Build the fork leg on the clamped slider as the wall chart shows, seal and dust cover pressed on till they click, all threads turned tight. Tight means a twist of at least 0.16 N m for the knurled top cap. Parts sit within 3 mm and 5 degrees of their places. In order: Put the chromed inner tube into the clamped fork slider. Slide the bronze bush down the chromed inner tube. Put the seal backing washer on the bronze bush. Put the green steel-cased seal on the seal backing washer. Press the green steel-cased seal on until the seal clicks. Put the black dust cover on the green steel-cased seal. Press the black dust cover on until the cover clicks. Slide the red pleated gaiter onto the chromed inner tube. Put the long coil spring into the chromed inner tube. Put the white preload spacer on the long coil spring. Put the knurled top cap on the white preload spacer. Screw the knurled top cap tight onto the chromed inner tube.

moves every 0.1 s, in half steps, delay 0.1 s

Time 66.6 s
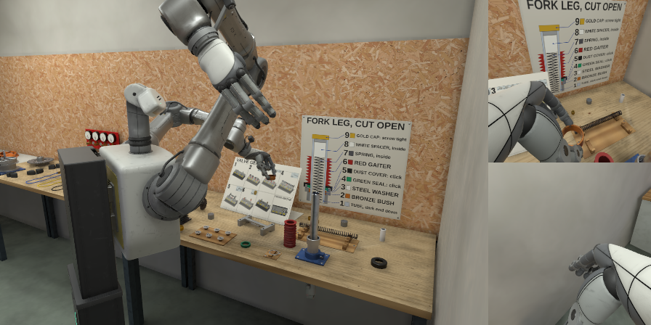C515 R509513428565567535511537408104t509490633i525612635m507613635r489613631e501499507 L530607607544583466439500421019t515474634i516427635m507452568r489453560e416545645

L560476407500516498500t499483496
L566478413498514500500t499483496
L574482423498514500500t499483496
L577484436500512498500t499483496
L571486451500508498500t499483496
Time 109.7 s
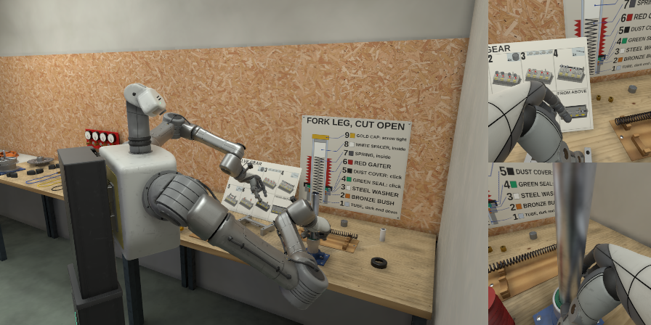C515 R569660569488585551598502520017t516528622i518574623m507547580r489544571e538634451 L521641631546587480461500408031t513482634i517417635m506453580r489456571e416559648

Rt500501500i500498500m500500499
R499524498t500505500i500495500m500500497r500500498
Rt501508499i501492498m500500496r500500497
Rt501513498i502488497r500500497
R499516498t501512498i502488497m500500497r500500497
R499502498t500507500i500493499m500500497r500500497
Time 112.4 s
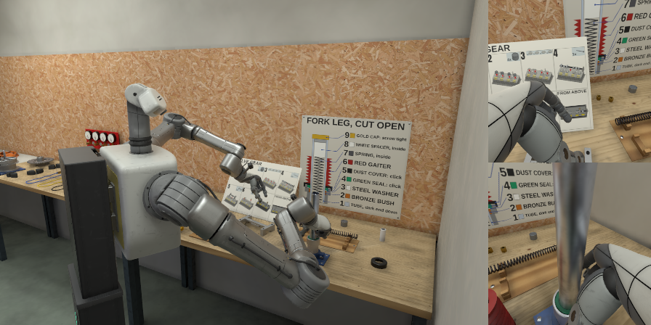C515 R569658569487585551598503520074t509490633i516612634m507547580r489543572e539634451 L521641631546587480461500408031t513482634i517417635m506453580r489456571e416559648

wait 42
R504492474t500503500i500494501
R511488447t501507500i500491501e507486452
R523484423t501509501i500489501e507480430
R535484414502504500500t501510500i500490500e504478423
R562496431502510499500t501506500i500495500
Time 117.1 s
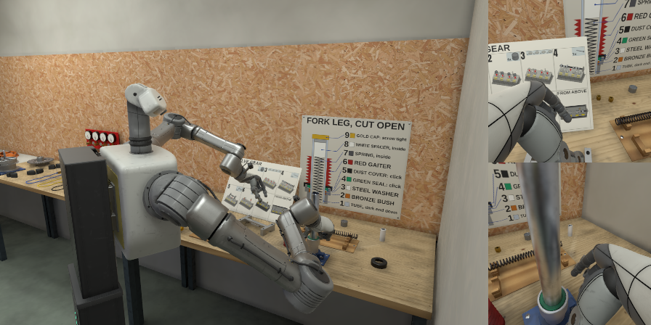C515 R572656560487585551598503520062t510497634i516603635m507547580r489543572e540631442 L521641631546587480461500408031t513482634i517417635m506453580r489456571e416559648

R587510457500514498500t501504500i500496500
R601518475502516499500t501505500i500497500
R603520482502518499500t500507500i500493500m500500499r500500499
R601522481502518499500t500501500i500499500m499500500r500501500
R602520479503520497500t500503500i500498500r500501500e509494529
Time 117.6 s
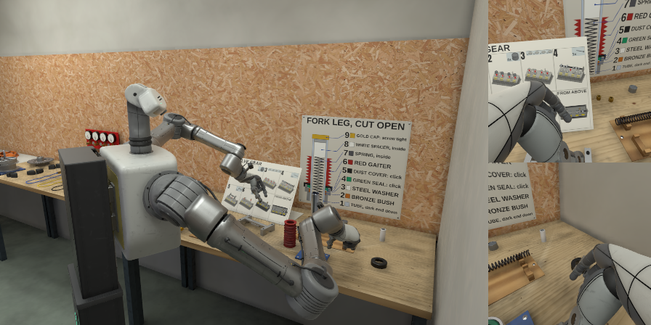C515 R595659548494584553600502508048t511507634i516594635m507547580r489543571e540629436 L521641631546587480461500408031t513482634i517417635m506453580r489456571e416559648

R602520479503520497500t500499500i500502500r500500501
R597518482503518497500
R586518484502516499500i500502500m501500500
R573514487500516498500r500500499
R556510489501512496500
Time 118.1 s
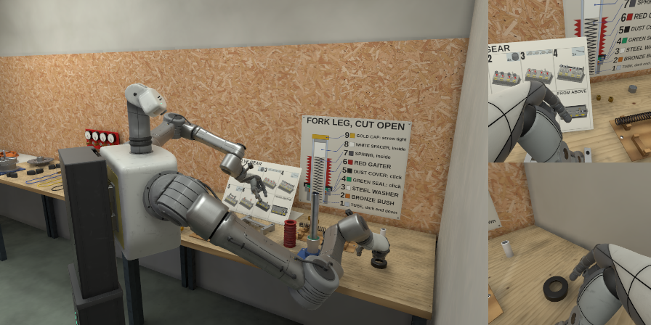C515 R621665543503583555600501492047t512507634i516594635m506547580r489543572e542627443 L521641631546587480461500408031t513482634i517417635m506453580r489456571e416559648

R541506493501508496500
R522502495500506498500
hold
hold
hold
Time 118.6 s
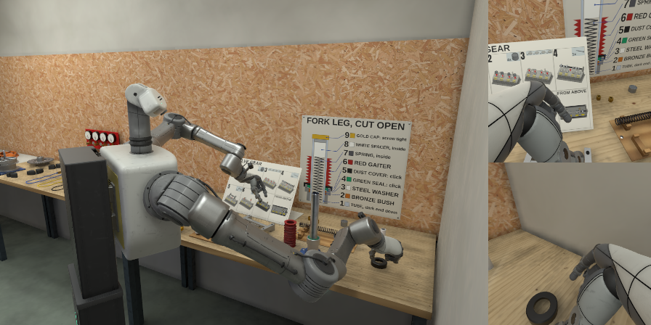C515 R631667541508583555599500486048t511507634i516595635m507547580r489544571e543627448 L521641631546587480461500408031t513482634i517417635m506453580r489456571e416559648

R499508514
R501520529
R503528540
R504530542
R502532535
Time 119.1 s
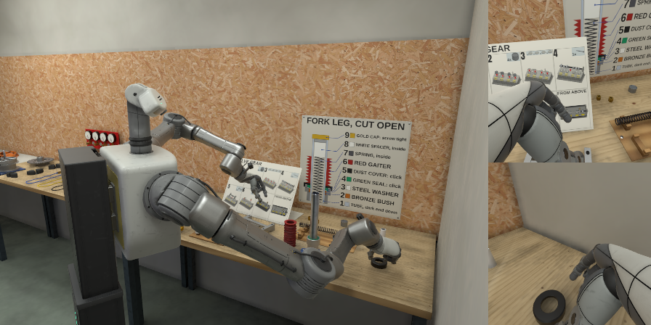C515 R632671547508583555599500486048t511507634i516595635m507547580r489544571e543628455 L521641631546587480461500408031t513482634i517417635m506453580r489456571e416559648

R501530529
R500526518
R500520510e497498528
R499512504
hold
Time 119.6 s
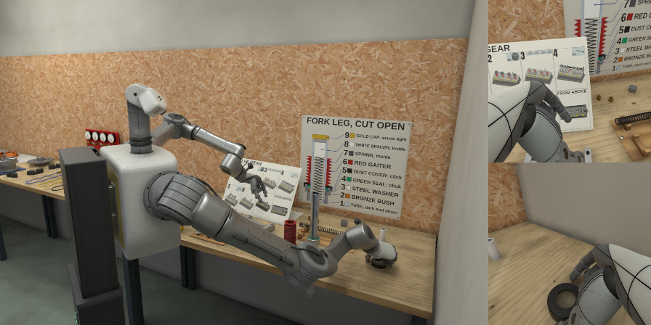C515 R632679554508583555599500486048t511507634i516595635m507547580r489544571e541629465 L521641631546587480461500408031t513482634i517417635m506453580r489456571e416559648

hold
hold
Rt500503500i500497500
Rt501504500i500495500
hold
Rt501504500i500495500
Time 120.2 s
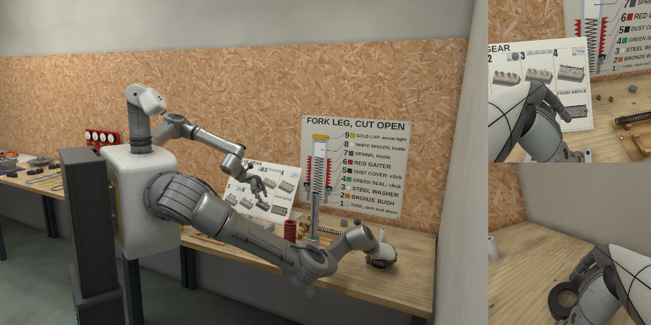C515 R633679554508583555599500485043t512510634i516591635m507547580r489544571e541629465 L521641631546587480461500408031t513482634i517417635m506453580r489456571e416559648

Rt501504500i500495500
Ri500495500
Rt500498500i500499500
Rt500510500i501489499m500500499r500500499
Rt501523497i502478496m500500496r500500497
Rt502533494i503470493r500500497
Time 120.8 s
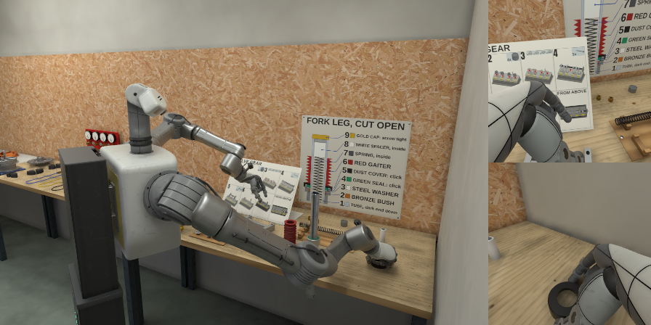C515 R633679554508583555599500485037t512513634i516585635m507547580r489544570e541629465 L521641631546587480461500408031t513482634i517417635m506453580r489456571e416559648

Rt502532493m500500497r500500497
Rt502533493i503469492m500500497r500500497
Rt502532493m500500497r500500497
Rt502532493m500500497r500501497
Rt502532493m500500497r500501497
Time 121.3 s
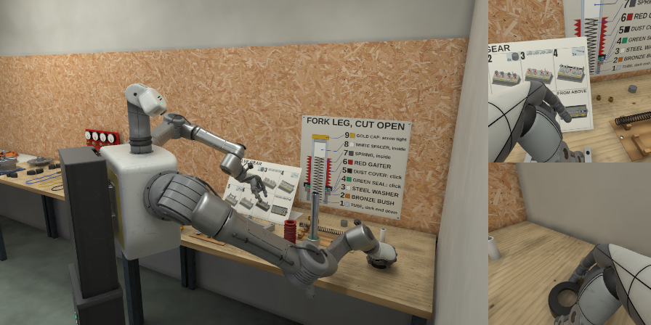C515 R633679554508583555599500485035t513515634i515584635m507547574r489544565e541629465 L521641631546587480461500408031t513482634i517417635m506453580r489456571e416559648

Rt502532493m500500497r500501497
Rt502532493m500500497r500501497
R497484497t502532493m500500497
R497458497t502532493m500501497r500501498
R488432499502498500500t502532493r500501499
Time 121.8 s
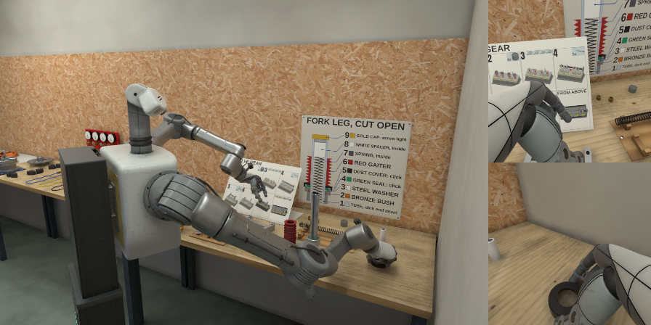C515 R633677554508583555599500485035t513515634i515584635m507548569r489545561e541629465 L521641631546587480461500408031t513482634i517417635m506453580r489456571e416559648

R475412500502496500500t501532493
R461400499500494500500t501532493e522470462
R449400500500490500500t501532493
R440402500500488500500t501532493
R438404499500488502500t501532493
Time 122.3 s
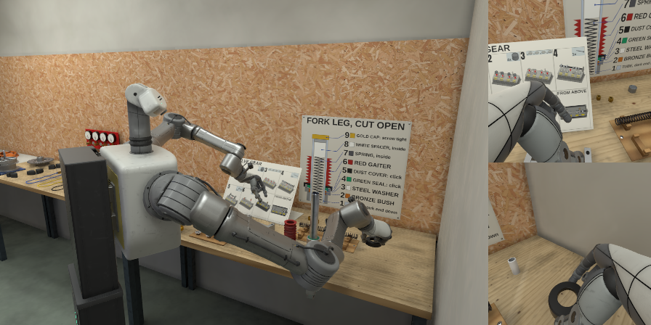C515 R624654554506582556600499490036t513515634i515584635m507549568r489546560e545624455 L521641631546587480461500408031t513482634i517417635m506453580r489456571e416559648

R436404501500488502500t501532493e517466473
R434408502500488502500t500532493e516464477
R430410501500486502500t500532493e515466481
R428410499500486500500t500532493e514466485
R426412500500486500500t500532492i505468492e513466489
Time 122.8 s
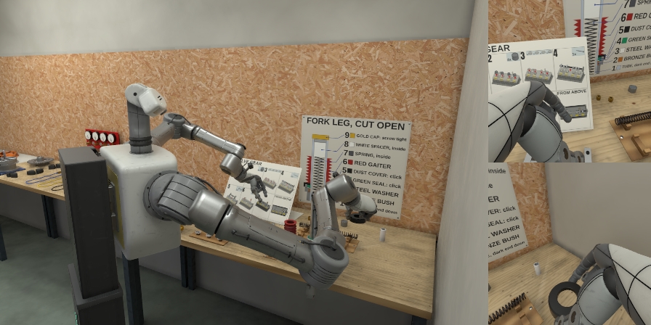C515 R606630555500583556600500501036t513515634i515584635m507549568r489546560e549616446 L521641631546587480461500408031t513482634i517417635m506453580r489456571e416559648

R423416502500486502500t500532492e514464495
R419420501500486502500t500532492
R418424501500484502500t500532493
R421432501500486502500t500532493
R428446501500488502500t500532493
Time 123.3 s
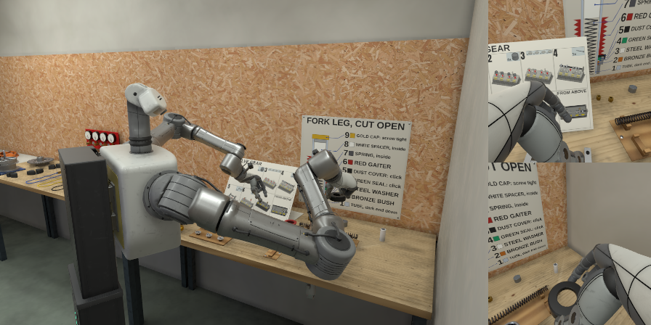C515 R585609555493583556599499513036t513515634i516584635m507549568r489546560e552608443 L521641631546587480461500408031t513482634i517417635m506453580r489456571e416559648

R438458501500488500500t500532493
R451470500500490500500t500532493
R467482498500494502500t500532493
Rt500532493
R496496499t500532493
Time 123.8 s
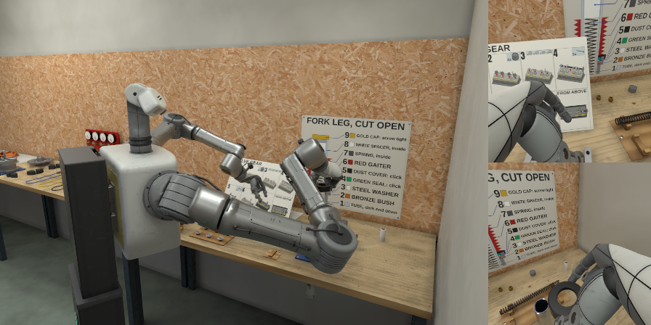C515 R573601556489583555598500520036t513515634i516584635m507549568r489546560e553604444 L521641631546587480461500408031t513482634i517417635m506453580r489456571e416559648

Rt500532493
Rt500532493
R496500509t500532493
R491506527t500532493
R488510542t500532493
R486514550t500532493e501502548
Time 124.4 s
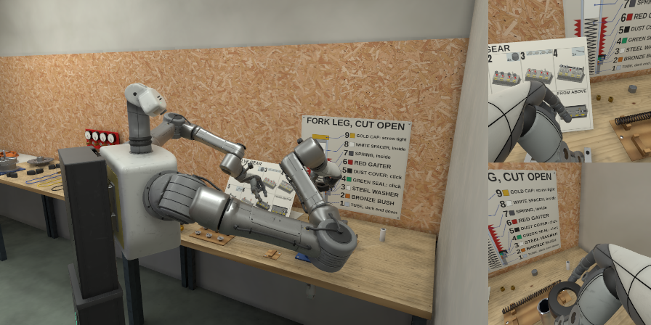C515 R572601558489583555598500520036t513515634i516584635m507549568r489546560e553604447 L521641631546587480461500408031t513482634i517417635m506453580r489456571e416559648

R487518544t500532493
R491522531t500532493
R494526515t500532493
R497524503t500532493
R499524498t500532493
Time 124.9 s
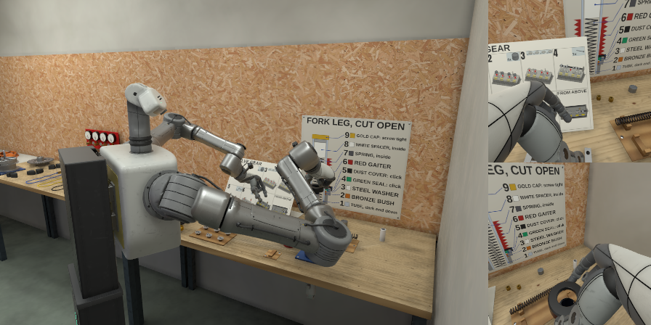C515 R570607569489583555598500520036t513515634i516584635m507549568r489546560e553607456 L521641631546587480461500408031t513482634i517417635m506453580r489456571e416559648

R499524498t500532493
R499524498t500532493
R499522498t500532493
R499516498t500532493
Rt500532493
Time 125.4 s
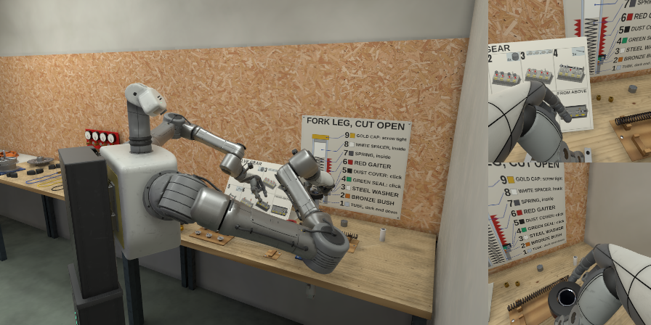C515 R570614569489583555598500520036t513515634i516584635m507549568r489546560e551611455 L521641631546587480461500408031t513482634i517417635m506453580r489456571e416559648

Rt500532493
Rt500532493
Rt500532493
R499510498t500532493
R499532498t500532493
R499556498t500532493
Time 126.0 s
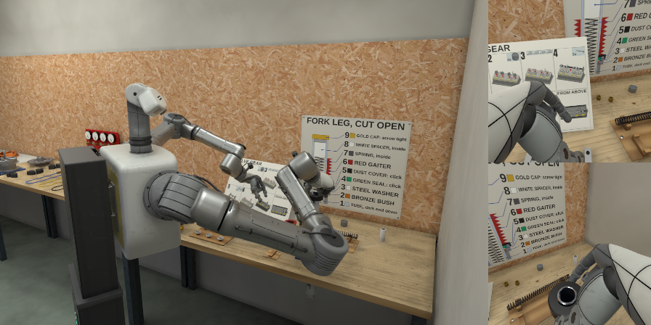C515 R570616569489583555598500520036t513515634i516584635m507549568r489546560e551612454 L521641631546587480461500408031t513482634i517417635m506453580r489456571e416559648

R499572498t500532493e482540488
R499580498t500532493e481540487
R499580498t500532493e478542489
R499578498t500532493e478542490
R499580498t500532493
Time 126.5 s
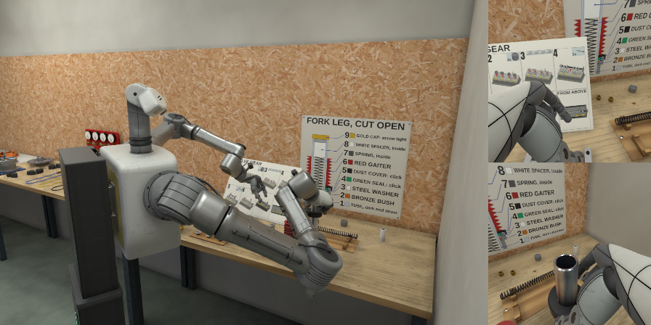C515 R570634569489583555598500520036t513515634i516584635m507549568r489546560e546622451 L521641631546587480461500408031t513482634i517417635m506453580r489456571e416559648

R499576498t499532493
R499572498t499532493
R499562498t499532493
R498546500t499532493
R499528498t499532493
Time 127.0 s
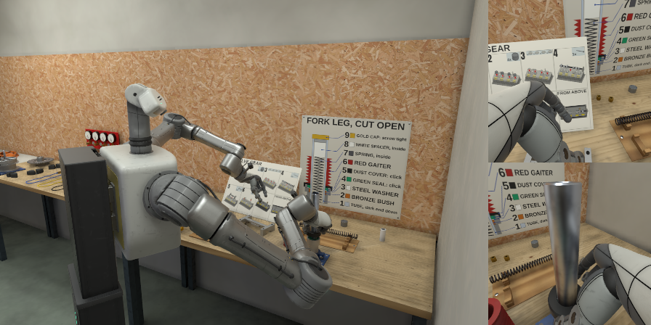C515 R570654569488583555598500520036t513515634i516584635m507549568r489546560e539633449 L521641631546587480461500408031t513482634i517417635m506453580r489456571e416559648

R499510498t499532493
Rt499532493
Rt499532493
Rt499532493
Rt499516498i502484498
Rt500499500i500499500
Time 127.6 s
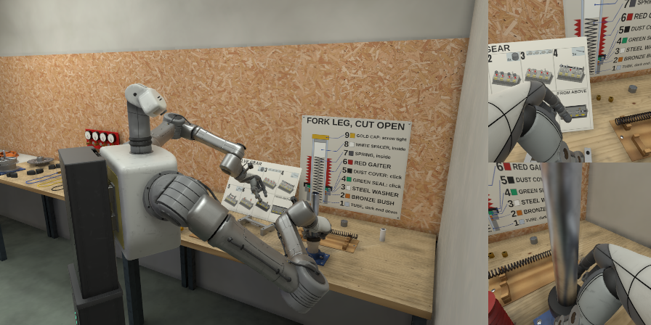C515 R570658569489583555598500520036t513515634i516584635m507549568r489546560e538635449 L521641631546587480461500408031t513482634i517417635m506453580r489456571e416559648

Ri500501500
hold
Rt500499500i499500500
Ri499500500
Rt499496500i500504500m500500501
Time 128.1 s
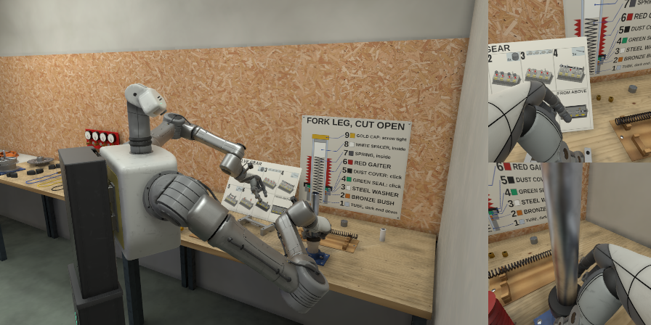C515 R570658569489583555598500520039t512513634i516587635m507549568r489546560e538635449 L521641631546587480461500408031t513482634i517417635m506453580r489456571e416559648

Rt500497500m500499506r500498505
Rt500499500m500498508
Rm500498508r500499507
R499492498t500501500m500500506r500499506e508488502
R499482498499500504500m500501504r500499505e514482503
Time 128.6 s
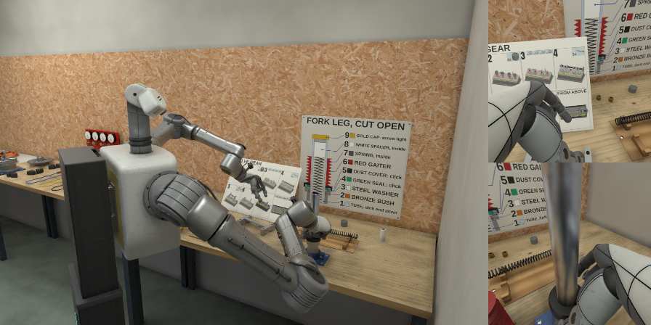C515 R570658569489583555598500520043t512510634i516591635m507546576r489544566e538635449 L521641631546587480461500408031t513482634i517417635m506453580r489456571e416559648

R497476497499500506500r500499503
R497476497499498506500
R497480497499498506500i500499500m500500501r500500501
hold
hold
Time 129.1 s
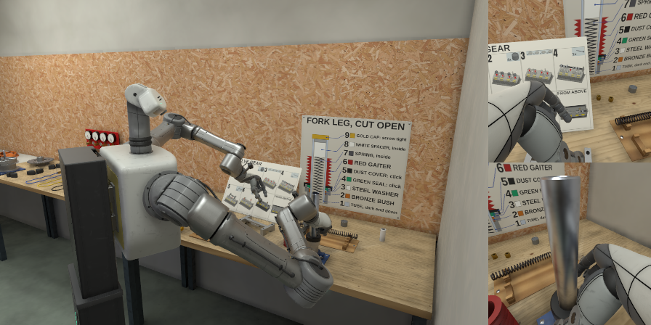C515 R569654568485583554598505521042t512511634i516591635m507547580r489543571e541631449 L521641631546587480461500408031t513482634i517417635m506453580r489456571e416559648

hold
hold
hold
R502498499
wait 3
Rt500502500i500496500
Rt501505500i500493500
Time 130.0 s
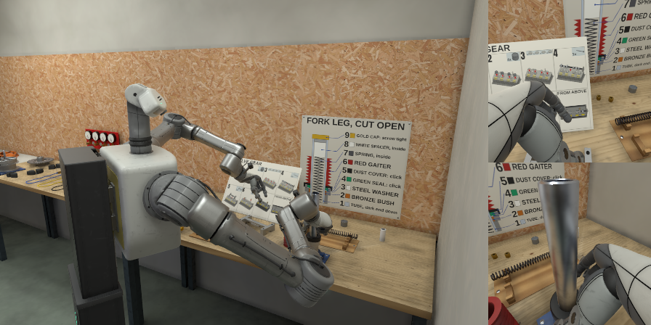C515 R569653568484583554598505521042t512511634i516590635m507547580r489543571e541631449 L521641631546587480461500408031t513482634i517417635m506453580r489456571e416559648

Rt501508500i500490500
Rt502510500i500495500
Rt501508500i500495500
Rt499499500i500496500
Rt500511498i502481496m500500498r500500498
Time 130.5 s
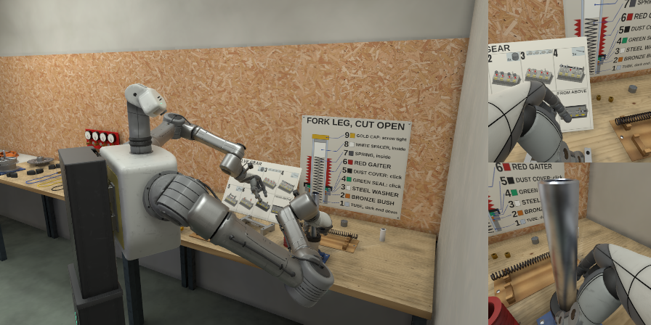C515 R569653568484583554598505521026t514522634i516580635m507547580r489543571e541631449 L521641631546587480461500408031t513482634i517417635m506453580r489456571e416559648

Rt500499500i500498500m499500500r500500501
Rt500502501m500500501r500500501
Rt500498501i499505501m500500501r500500501
hold
hold
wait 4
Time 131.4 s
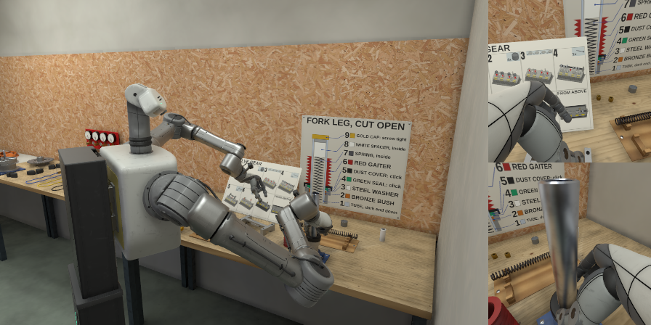C515 R569653568484583554598505521022t514524634i516577635m507547580r489543572e541631449 L521641631546587480461500408031t513482634i517417635m506453580r489456571e416559648

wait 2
R498502500
R498508500
R499514498
R499516498
R499520498
R497524497i499499500
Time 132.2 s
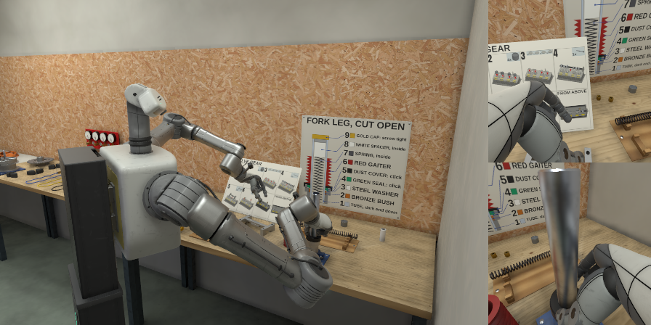C515 R570655568485582554598504521022t514524634i517578635m507547580r489543572e540632449 L521641631546587480461500408031t513482634i517417635m506453580r489456571e416559648

R497526497
hold
hold
R496526499498502500500t500504500i499498500r500500499
R496528499499502498500t501509499i500493499m500500497r500500497
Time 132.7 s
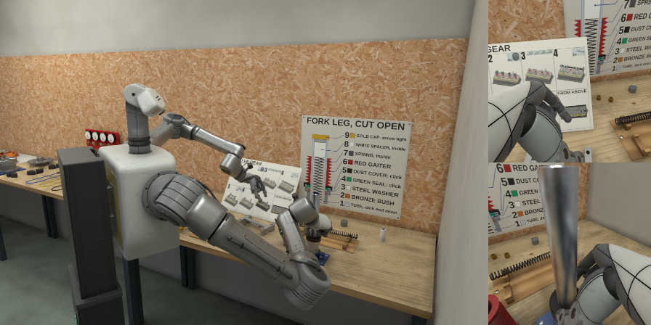C515 R570656568486582555598503521023t514524634i518577635m507547580r489543572e539633448 L521641631546587480461500408031t513482634i517417635m506453580r489456571e416560648

R496530499499500496500t501512498i500491498r500500497
R496530499497500495500t501511498i500492499m500500496r500500497
Rt501510498i500493499m500500497r500500497
R500530500498500501500t500508499i499495499m500500497r500500497
Rt500507499m500500497r500500497
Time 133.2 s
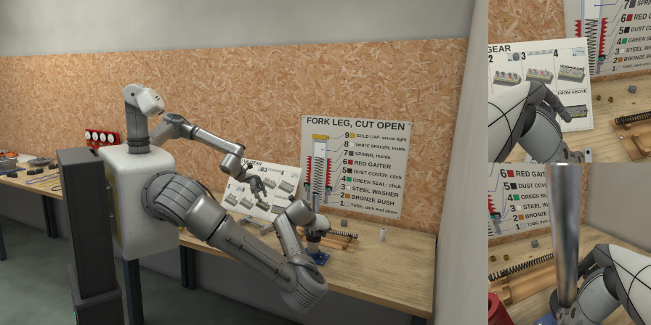C515 R569656568491582556598497520020t514525634i518576635m507547576r489543567e538635448 L521640631546587480461500408031t513482634i517417635m506453580r489456571e416560648

Rt500507499m500500497r500501497
R500528498t500506499i499496500m500500497
R500516498497500505500t500503499i499498500m500500501r500500501
R502502499496500509500t500498500i499503500m500500505r500499505
R502490499495500511500t499494500i499507500m500499508r500499506e515478508
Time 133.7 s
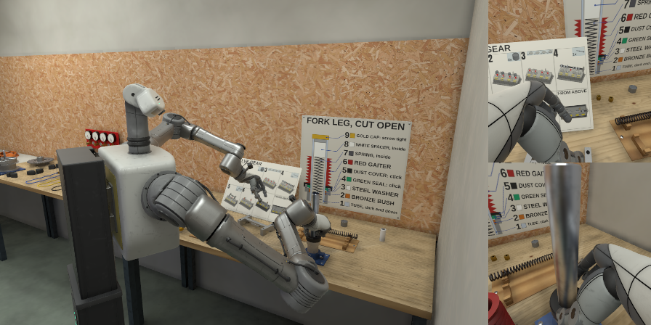C515 R569656568490582556598498521021t514525634i518576635m507547572r489544564e538634448 L521641631546587480461500408031t513482634i517417635m506453580r489456571e416560648

R499482498496500509500i498508501m500500506r500500506e515476508
R497482497i498508501e509484504
Ri500502500
hold
hold
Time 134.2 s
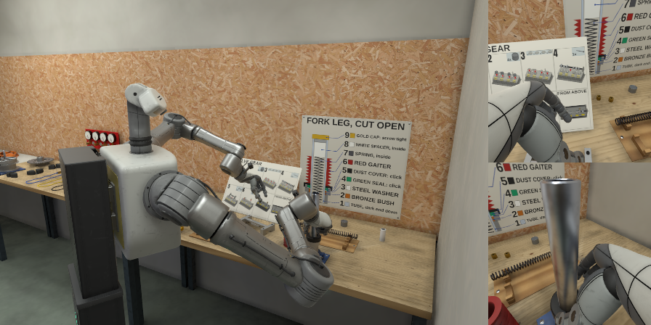C515 R569653568485583554598505521030t513519634i516584635m507547580r489543571e541631449 L521641631546587480461500408031t513482634i517417635m506453580r489456571e416559648

R505494479 L512504482500508498500t500502500i500497500
R508488457 L525506465499516498500t499505500i500494500
R514484433 L537510449497524495500t499507500i500492500
R517482420500502500500 L544512439497530495500t499506500e541514493
R525476415498508500500 L547514435498532493500e547516491
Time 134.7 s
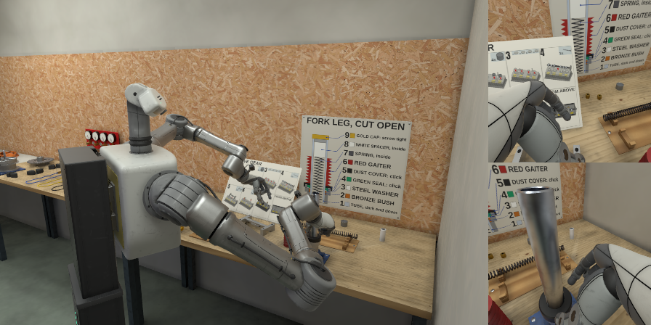C515 R571651560485583554598504520030t513519634i517583635m507547580r489544572e541629441 L526642625545586474452499413038t513487634i516411635m506453580r489456571e420561648

R531472415497516497500 L547512435496532493500e546516490
R534470420495520497500 L542512444495528495500e546514489
R532470428493522496500 L537510451497524495500
R529474439493522496500e503478470 L528508461497520495500
R525478448495520497500e504478476 L519506474499514498500
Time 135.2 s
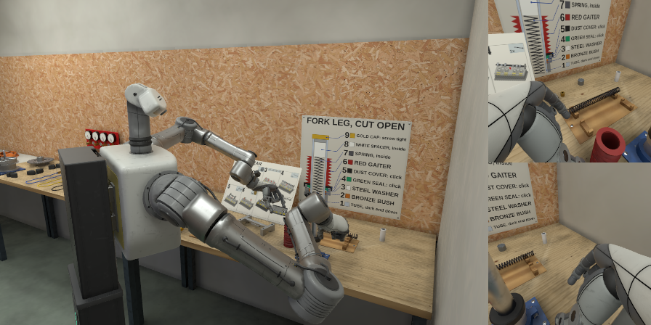C515 R579645539494585553600503507030t513519634i517583635m507547580r489544572e540624425 L538646609540583461430500429043t512490634i516408635m506453580r489456571e431564645

R518482459497514497500 L508502485499508498500
R514486468497510497500 L501498494
R508490483
hold
hold
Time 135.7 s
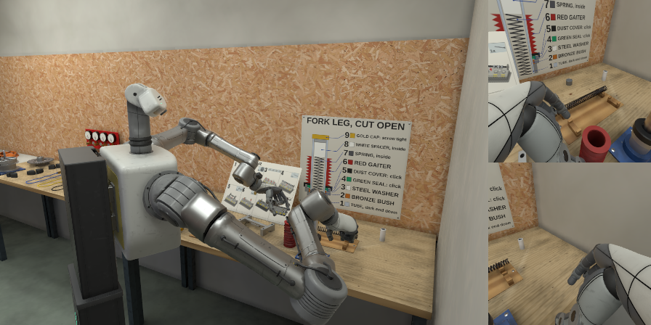C515 R585641529503586550600500494030t513519634i517583635m507547580r489544572e541620420 L540647605538582457425500434043t512490634i516408635m506453580r489456571e433565644

hold
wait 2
R496498499 L496498499
R496500501 L496500501
hold
R498498500
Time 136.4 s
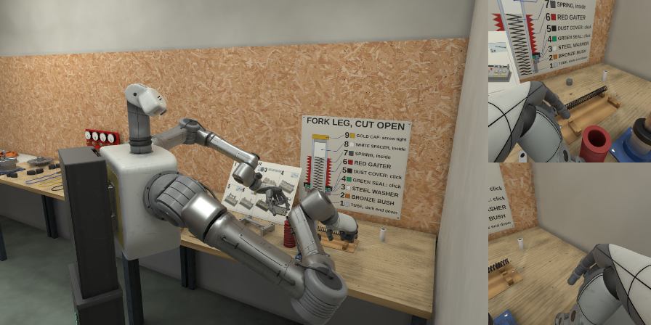C515 R585641529503586550600500495030t513519634i517583635m507547580r489544572e541620420 L540647605538582457425500434043t512490634i516408635m506453580r489456571e433565644

hold
hold
L507508487
L518520478
L526528469
L528532470
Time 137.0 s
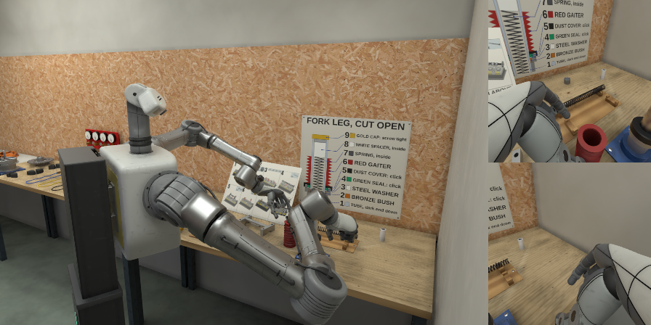C515 R585641529503587550600500494030t513519634i517583635m507547580r489544572e541620420 L543650602538582457425500434043t512490634i516408635m506453580r489456571e436567643

L525532473
L518532478
L512528484
L507522489
L501510496
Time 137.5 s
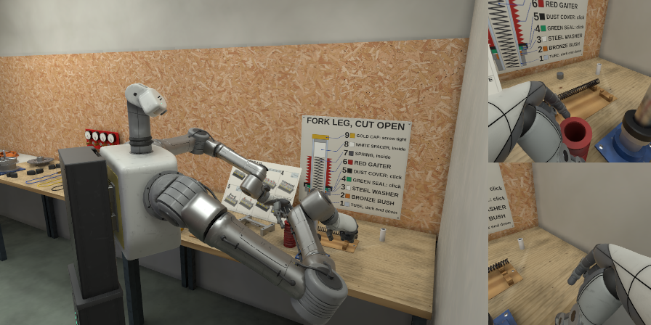C515 R585641529503587550600500495030t513519634i517583635m507547580r489544572e541620420 L549658596538582457425500434043t512490634i516408635m506453580r489456571e444576640

L499502498
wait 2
Lt501498500i500503500
Lt501495500i500506500
hold
Li500505500
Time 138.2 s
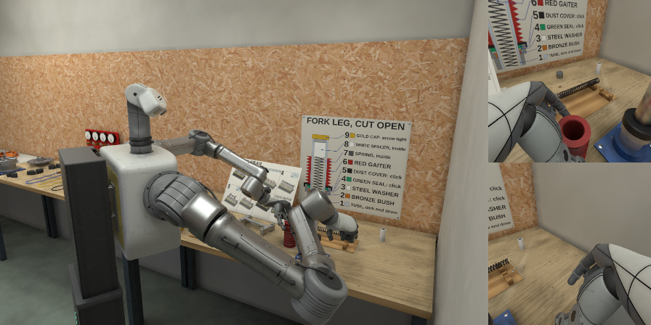C515 R585641529503587550600500495030t513519634i517583635m507547580r489544572e541620420 L549659596538582457425500434039t512488634i517411635m506453580r489456571e444577640

Lt500498500i499505500
Li500505500
Lt500498500i500505500
Lt499502500i500499500
Lt500494499i501506499m500500499r500500499
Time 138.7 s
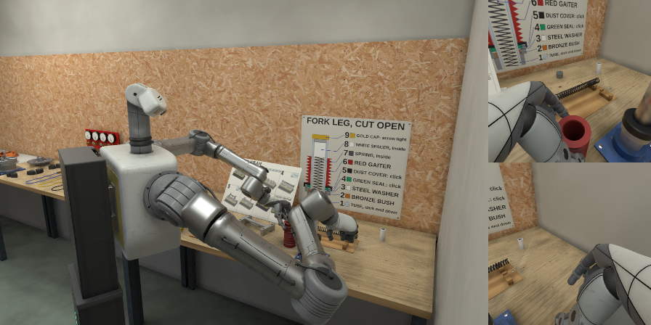C515 R585641529503586550600500495030t513519634i517583635m507547580r489544572e541620420 L549659596538582457425500434033t513485634i516418635m506453580r489456571e444577640

Lt501486499i502514498m500500497r500500497
Lt501480497i502521496m500500496
Lt501481497r500500497
Lt501479497i501520496m500500497r500500497
Lt501479497i502519496m500500497r500500497
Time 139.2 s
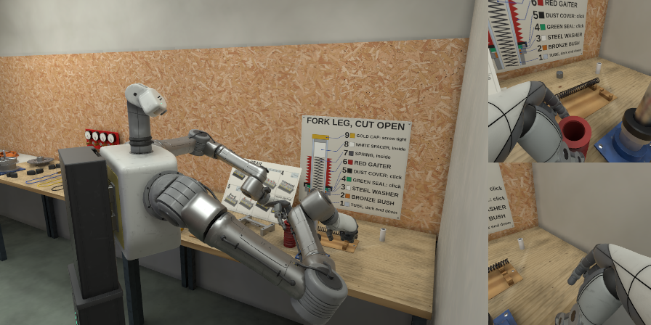C515 R585641529503586550600500495030t513519634i517583635m507547580r489544572e541620420 L549659596538582457425500434029t513483634i517421635m507453576r489456568e444577640

Lt501479497m500500497r500500497
Lt501480496m500500497r500499497
Lt501480496i502520495m500500497r500499497
L498494500t501480496m500500497r500499497
L498474500t501481496m500499497r500499498
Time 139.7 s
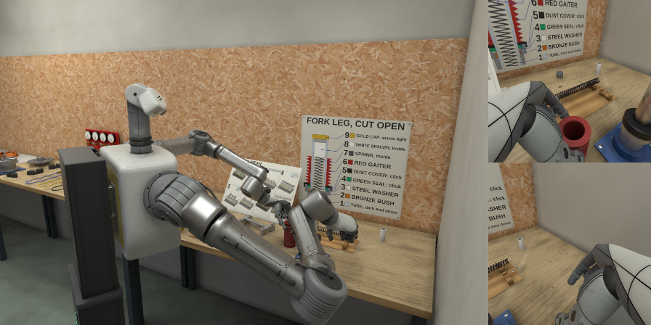C515 R585641529503586550600500495030t513519634i517583635m507547580r489544572e541620420 L549659596538582457425500434028t513481634i516421635m507453572r489455563e444577640

L498450500t501481496
L499426496500498500500t501481496m500499498r500498499e505444497
L500410492500496500500t501480497m500499499
L501400486500494500500t501480497
L504398484500492500500t500480497
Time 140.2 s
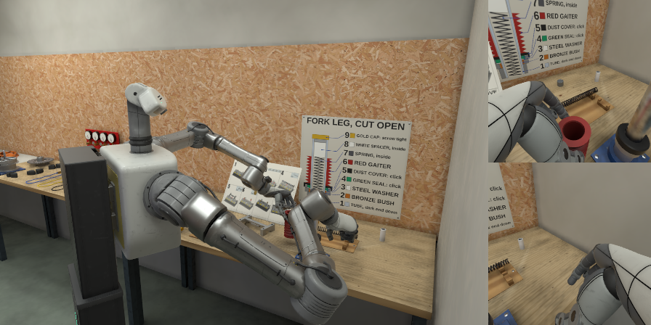C515 R585641529503587550600500495030t513519634i517583635m507547580r489544572e540619420 L549645595539582458426500433029t513482634i516421635m507452568r489453560e444567640

L507396481500492500500t500480496
L505398479500492500500t500480496e508440483
L506398477500490502500t500480496e509436480
L508398477500488502500t500480496
L508398475500488500500t500480496
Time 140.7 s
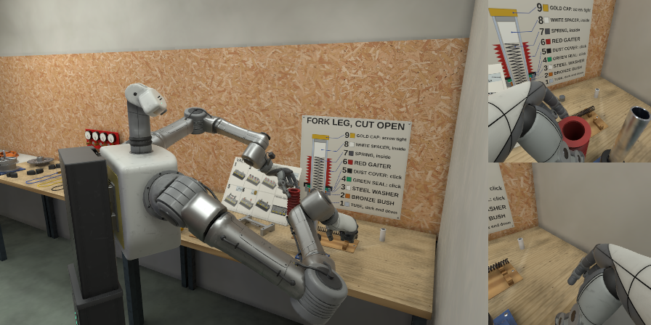C515 R585641529503587550600500495030t513519634i517583635m507547580r489544572e541620420 L551618590542582461432500426029t513482634i516421635m507451568r489453560e444550637

L509400471500488500500t500480496
L509404469500486500500t500481496
L512410466500484500500t500481496
L511426464500482500500t499480496
L513440462500484500500t499480496
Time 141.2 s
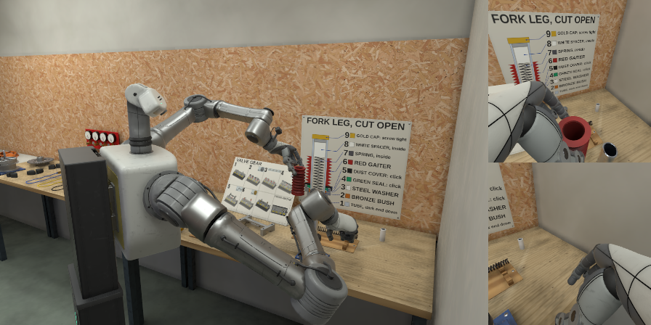C515 R585641529503587550600500495030t513519634i517583635m507547580r489544572e541620420 L554593583547582467442500418029t513482634i516422635m507451568r489453560e447536630

L512462466500486500500t499480496e534472461
L509482473500488500500t499480496
L501494486500492498500t499480496
Lt499480496
L496498501t499480496
